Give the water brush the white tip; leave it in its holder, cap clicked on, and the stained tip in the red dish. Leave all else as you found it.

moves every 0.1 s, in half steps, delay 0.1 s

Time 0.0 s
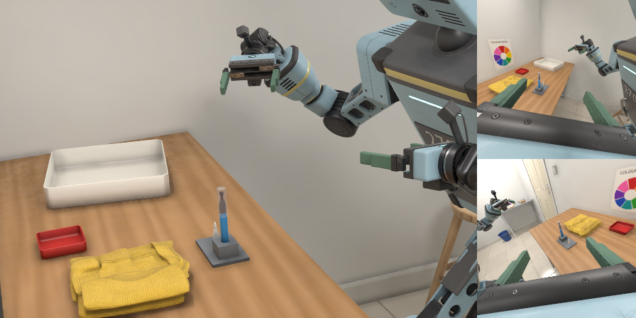C520 R499617697485529405401503517110e564654755 L558614559441514579580513558110e656644501

hold
B500498502
B502493506
B504486511
B506478517
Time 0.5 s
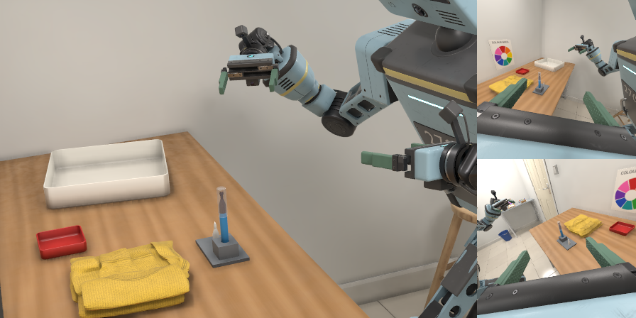C520 R498617696486529405401503515110e562654755 L559614559440513579580513559110e657644502

B507473521
B508469525
B508467526
B508466527
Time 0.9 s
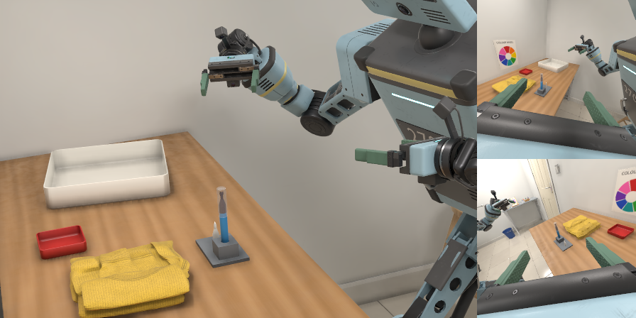C520 R486617697492529405400503509110e548654759 L556614564435514574576513564110e658644512

B508468526
B508471524
B507475520
B505481515
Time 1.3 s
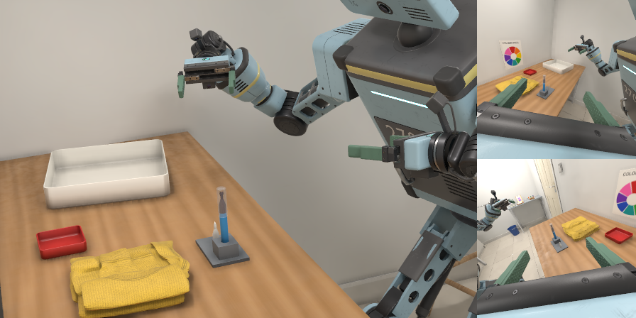C520 R472617697500529404400503501110e527654764 L552614570429514569570513570110e658644528

B503488510
B501494505
hold
hold
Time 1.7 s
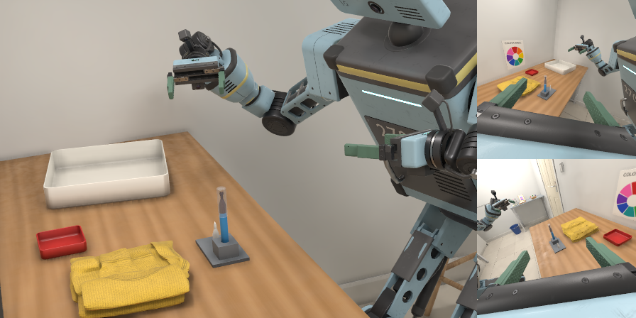C520 R469617696502529404400503499110e522654765 L551614572427514567569513571110e658644531

hold
hold
hold
R500508496503502499460 L496506494499504497460
R500520487503504499460 L492512485498510495460
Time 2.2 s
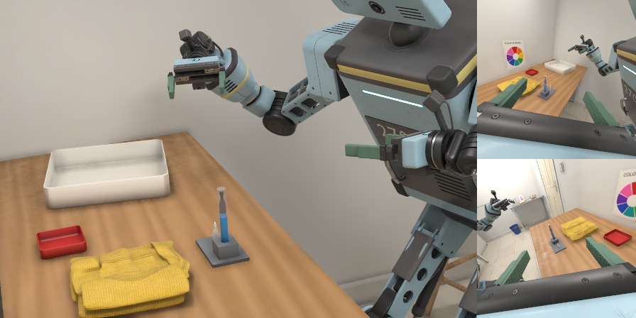C520 R469617696502529404400503499110e522654765 L552614571427514567569513571110e658644531

R499540475505508498460 L486524470497518492460
R500556466511510497460 L481534459497526489460
R496570455513514496470 L476540450496530487500
R493576449515516497500 L476542447495532484500
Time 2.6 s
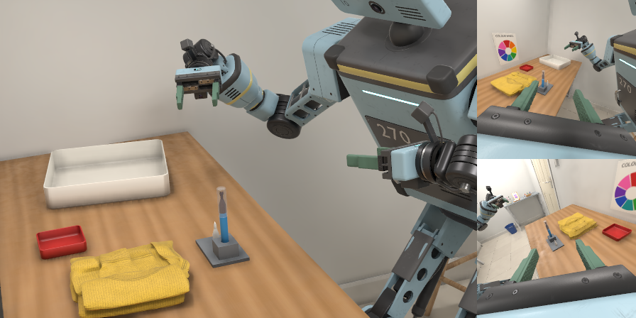C520 R469627690496535406400505506058e526657765 L548620564440520577580509560054e646646529

R485574445515518497500 L476544447494534481500
R477570441516518495500 L476544447493534483500
R469560434516518495500 L476544447493534483500
R467548429518520496500 L475544449495532484500
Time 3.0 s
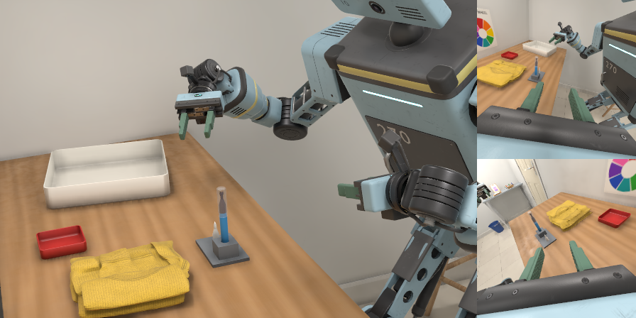C520 R465643678486546412402507519050e525657765 L543629553464529589593500538050e626644526

R469534421518520496500e437460490 L475544456495532484500
R474518419516518495500 L477540466493532483500
R483506433511514497500 L481530479494526486500e429462502
R491498448508510497500 L485524490496520491500e456458498
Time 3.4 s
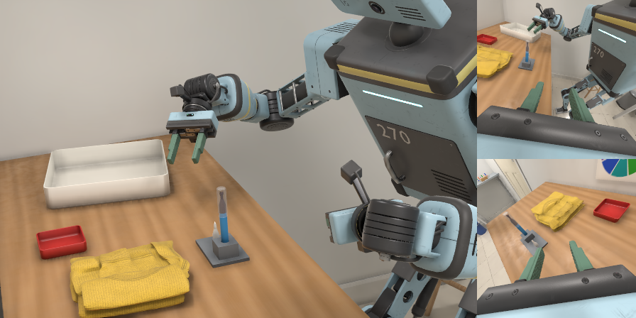C520 R459649661477557421406507533050e512648762 L538637544490535593598489514050e607638527

R497492458507508499500 L488520496497516492500e470452493
R499490459507508499500 L488518496497516492500e471442492
R502490456508508497500 L488516496496514494500e471442494
R508486454508508497500 L489514499496512494500e471444499
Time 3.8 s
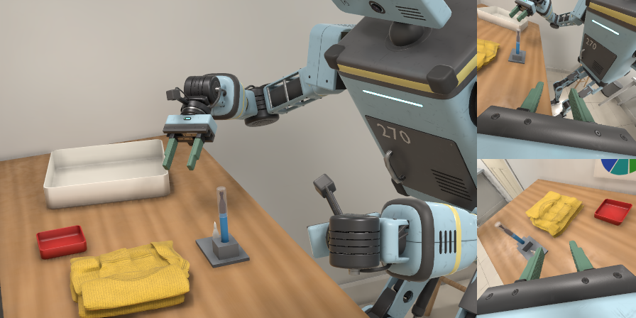C520 R458648653473561425408506538050e505646757 L536641543503536593599484503050e602630526

R511484452505508498500 L490514502496512494500e467442503
R517480450508508497500 L488514501e473454504
R528470440510510498500 L485516503498498499500
R542460436511512497500 L478520511501488503500
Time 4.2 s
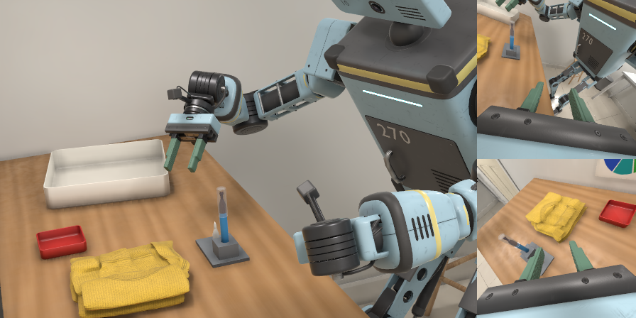C520 R461644641469566432411505545050e494648740 L533644543511538592598481496050e595618527

R554454442511512497500 L465528525504478506500
R562452458513512497500 L452534541507470508500
R570450473511512497500 L447536560508466511500e539548493
R573450486511512497500e464448430 L445534575508466511500e543566500
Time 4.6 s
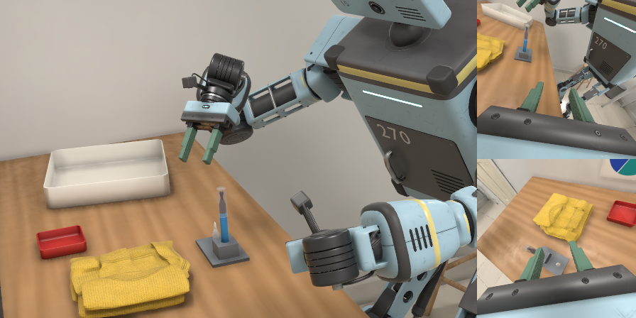C520 R473634630465572440416503554050e485644719 L525651550494535594598485512050e601625526

R574454495511510497500e462420451 L445530584507466513500e539570507
R570460500511510497500e466412462 L446530592507466513500
R558474501509510496500e477428466 L448528592506466510500
R543490495508508497500e487448464 L448528592506466510500
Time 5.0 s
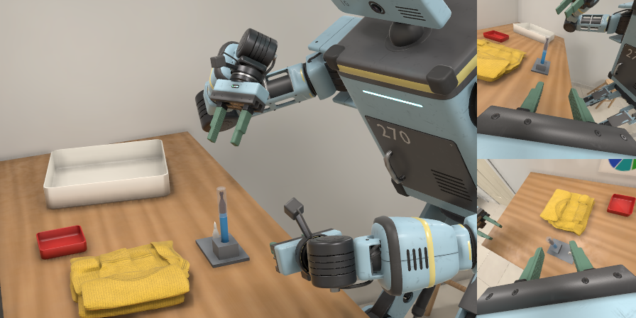C520 R488625629462577449421501561050e478627709 L513658568469529590593492535050e607637527

R529508488e493468478 L448528592508468511500
R516528481e497482496 L450528593508468511500
R498548477e500486518 L447526594505466512500
R487558477e502494523 L452526590506468510500
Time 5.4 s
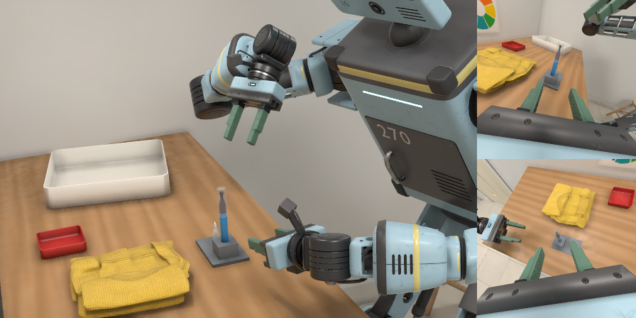C520 R493627626461578452422500563050e477623707 L504663585449522583585496553050e608644530

R483552480e503508515 L459524576506474510500
R488538485e504516506 L468518558505480507500
R492524489 L480510539503486504500
R496514494 L489506521501492503500
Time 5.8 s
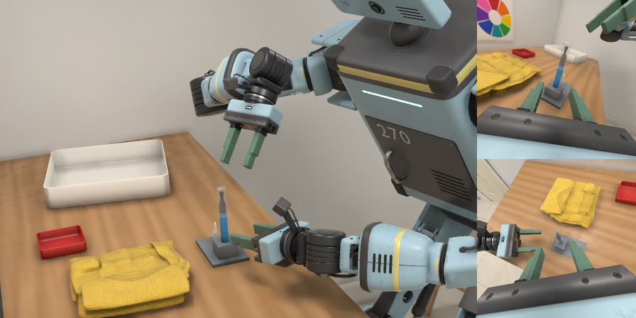C520 R490638622461579452422500563050e477624710 L494668603431515571572499569050e603652536

R497508496 L494504512
L497504505500498500500
L499502502500498500500
L500500500
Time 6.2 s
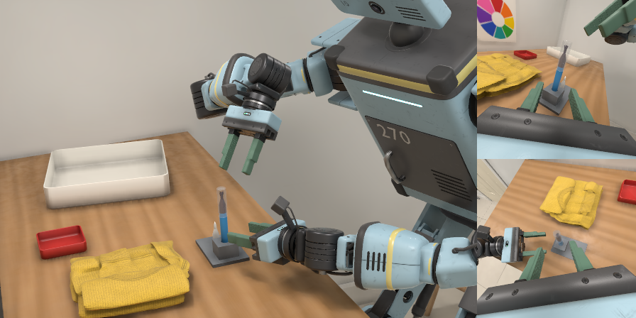C520 R490639621461578452422500563050e477625710 L493669605429514569570500572050e602652537

R500500500
hold
R496504498500502500494 L498500504500500500494
R490512493 L490504511
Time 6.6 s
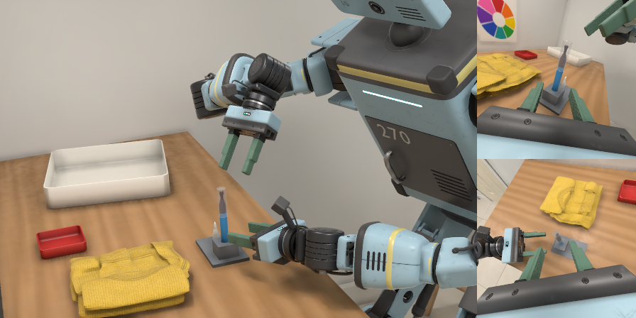C520 R490640621461578452422500563049e477625710 L493668605429514569570500572048e602652537

R483522485500500500489 L478508525500500500490
R475538474 L464512540
R471548469500500500494 L456510547500500500495
R473548470 L455510544
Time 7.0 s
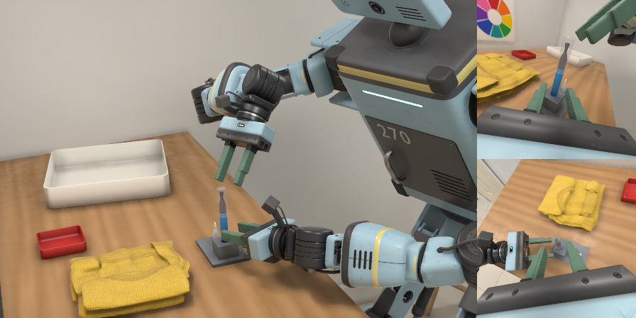C520 R485647616461579452423500563032e478629709 L486671613429514569570500572033e594654542

R479540476 L464508535
R487526482 L476504524
R492516489 L486502515
R496508494 L492502507
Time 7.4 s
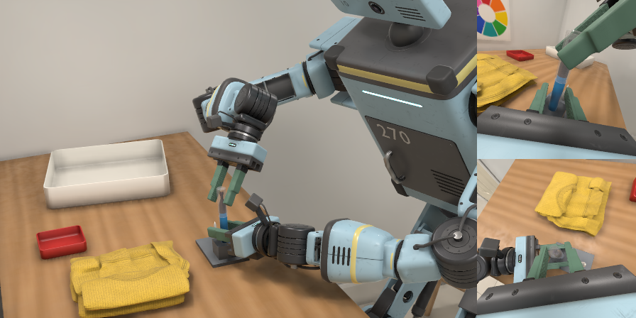C520 R481654612461579452423500563032e479632708 L480672619429514569570500572033e588655547

R499504497 L496502503
L497500501
R500500500500500500468 L500500500500500500468
L500500500
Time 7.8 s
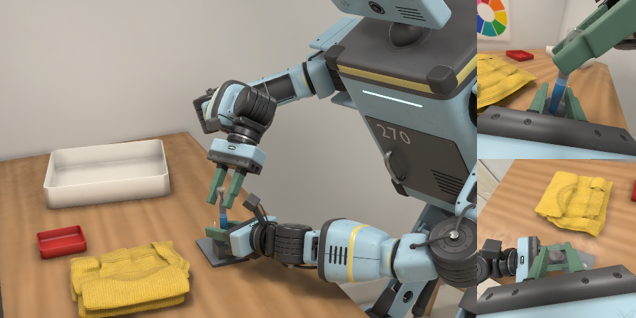C520 R481654611461579452423500563032e479633708 L479672619429514569570500572033e587655548

hold
hold
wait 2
R500492500
R500482500
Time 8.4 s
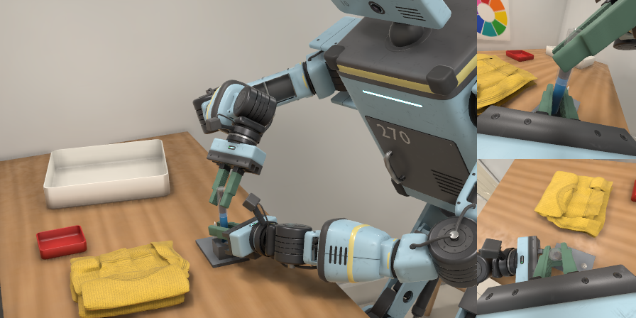C520 R481654612461579452423500563018e479633708 L479672619429514569570500572014e587655548

R500472500
R500466500
R500464500
R502480501
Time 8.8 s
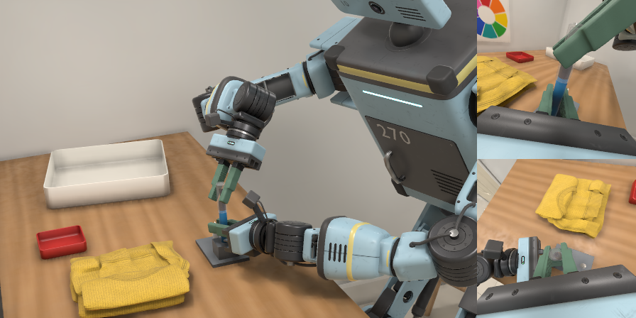C520 R481649611461578452423500563018e478630707 L479672619429514569570500572014e587655548

R500490500
hold
hold
R500500500
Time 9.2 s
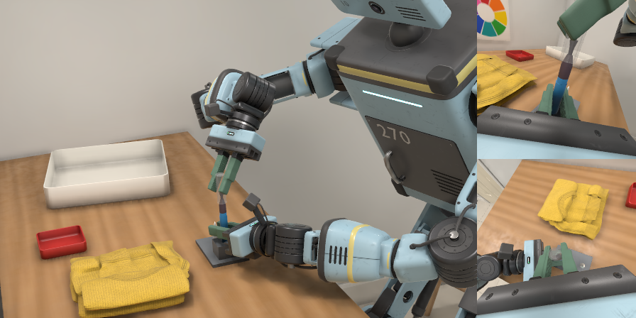C520 R481647611461578452423500563018e478629706 L479672619429514569570500572014e587655548

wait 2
R500488500
R499474502e496482500
R499462506e494472499
R495460513500502500500
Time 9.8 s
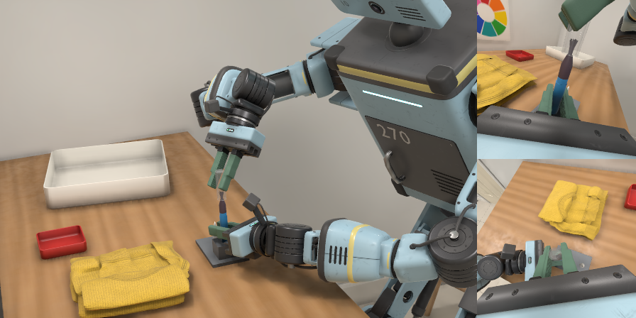C520 R481643612461578452423500563018e477626706 L479672619429514569570500572014e587655548

R487476534500508500500
R478498556500512500500
R470518579501518498500
R466526593501520498500
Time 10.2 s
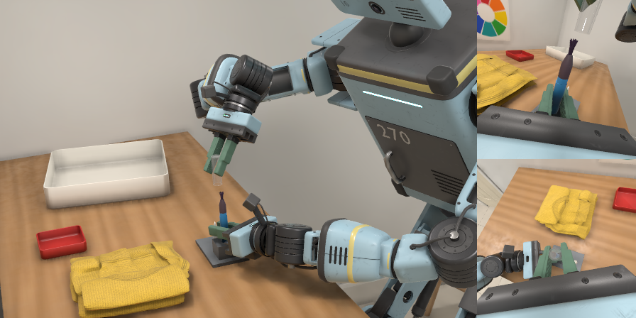C520 R478639619458578454426500567018e477624711 L480672619429514569570500572014e587655548

R468544589500520500500
R472564576500516500500
R481586553500510500500
R490596533e527522552
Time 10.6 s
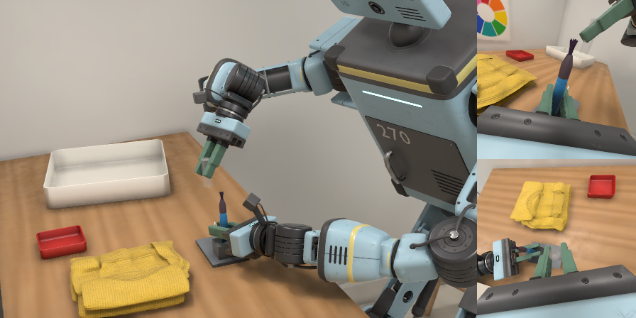C520 R471650639452579461437500577018e483629734 L480672619429514569570500572014e587655548

R494600520e523522534
R496592512
R499574506
R500550504
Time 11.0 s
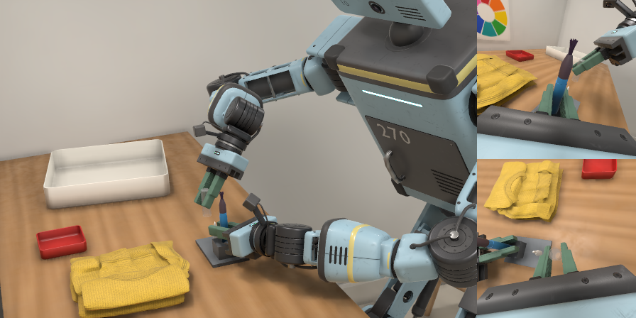C520 R470671642452579461437500578018e488634740 L479672619429514569570500572014e587655548

R499532502
R500522500
R501512498
R502506501
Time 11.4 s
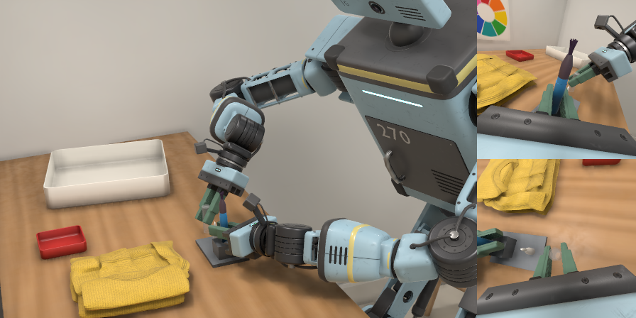C520 R470677643452579461437500578018e489636741 L480672619429514569570500572014e587655548

hold
R500502500
hold
hold
R500502500500500500518
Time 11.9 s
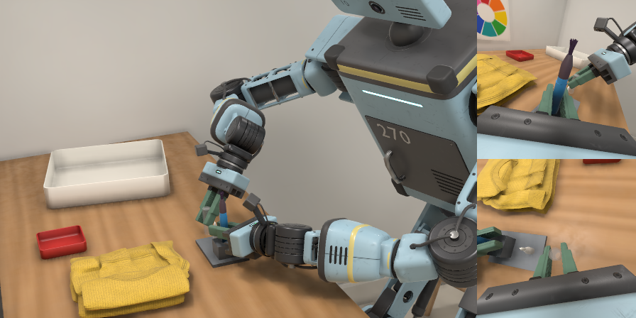C520 R470678643452579461437500578018e489636741 L480672619429514569570500572014e587655548

hold
hold
hold
R500492500501502498500
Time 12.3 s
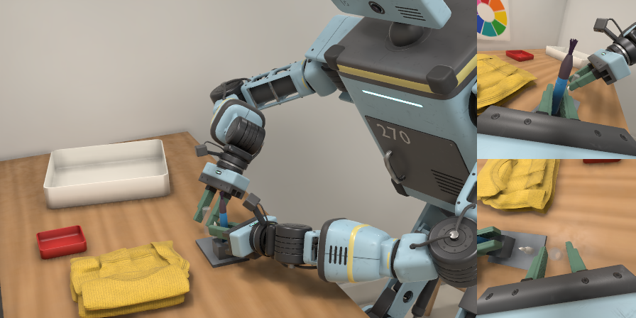C520 R470678643452579461437500578036e489636741 L480672619429514569570500572014e587655548

R500478500502504496500
R500460500501508494500
R501446498502510492500
R503446495503512490500
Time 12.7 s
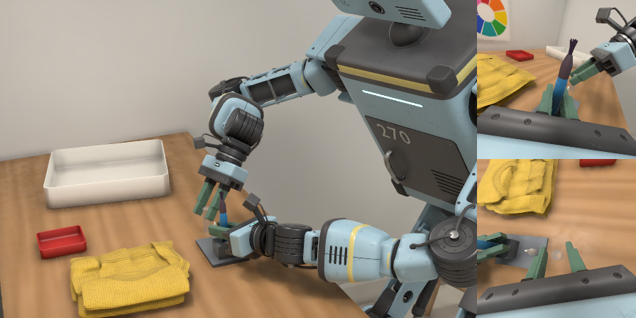C520 R470670643453581464441502581036e487634738 L479672619429514569570500572014e587655548

R505458491504512488500
R506466488506516485500e480488456
R509462478507522481500e475490440
R512456468507526479500e475490422
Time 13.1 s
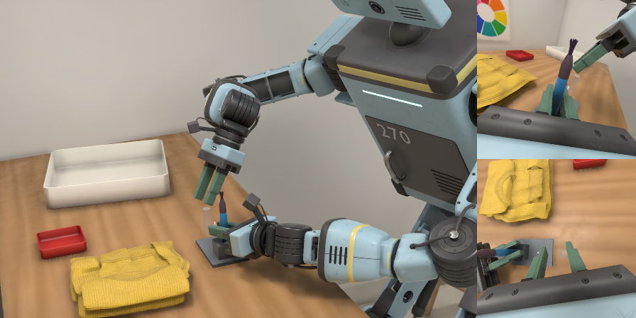C520 R471663641458586471450504586036e484632732 L479672619429514569570500572014e587655548

R516454465507528477500e476482416
R516454465508530475500e477464423
R516456465508530475500e479448431
R515458467507528477500e484440440
